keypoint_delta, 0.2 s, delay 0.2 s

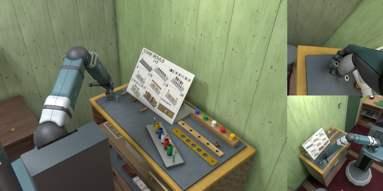R -220 1018 1349, 0 100 0, 18 0 98, 15, tips 16 30 124, 24 60 125, 6 60 125. Base. Camera 1918, -1 60 80, 100 1 0

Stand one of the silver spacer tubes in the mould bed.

R501493499503501516497500485t500502500i500495500m500496500 B500500500
